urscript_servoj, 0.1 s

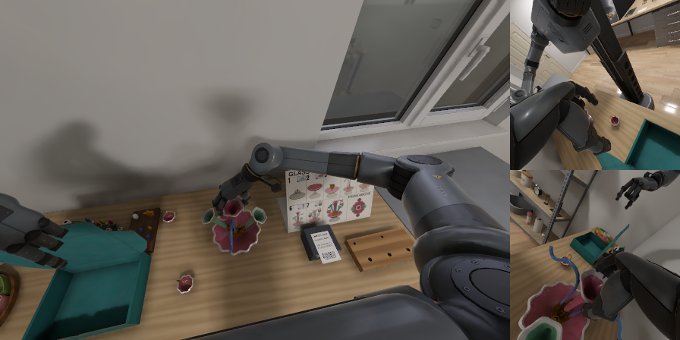R joints 55 52 -71 94 -67 51 114, 443 6 268, -3 10 -99, -19 98 11, 59, tips 17 12 123, 28 90 125, 6 86 124, -14 43 56. L joints 42 124 -50 122 150 -84 -110, 320 386 416, -1 0 -100, 46 89 0, 47, tips 17 -3 124, 27 -89 125, 6 -44 75, -13 -40 66. Torso joints 825. Base. Head -10 48. Camera 128 -14 798, 66 -12 -74, -18 -98 0
servoj([0.9590, 0.9043, -1.2467, 1.6449, -1.1767, 0.8902, 1.9826]) # right
rq_move(98) # right
set_thumb([0.017, 0.012, 0.123]) # right
set_index([0.028, 0.090, 0.125]) # right
set_middle([0.006, 0.086, 0.124]) # right
set_ring([-0.014, 0.043, 0.056]) # right
servoj([0.7304, 2.1641, -0.8719, 2.1212, 2.6243, -1.4700, -1.9225]) # left
rq_move(130) # left
set_thumb([0.017, -0.003, 0.124]) # left
set_index([0.027, -0.089, 0.125]) # left
set_middle([0.006, -0.044, 0.075]) # left
set_ring([-0.013, -0.040, 0.066]) # left
set_torso([0.825])
set_base([0.000, 0.000, 0.0000])
set_head([-0.1761, 0.8383])

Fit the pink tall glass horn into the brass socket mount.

servoj([0.9615, 0.9051, -1.2450, 1.6444, -1.1748, 0.8928, 1.9830]) # right
rq_move(97) # right
set_index([0.027, 0.090, 0.124]) # right
set_ring([-0.013, 0.043, 0.056]) # right
rq_move(131) # left
set_index([0.027, -0.090, 0.125]) # left
set_base([0.000, 0.000, 0.0001])
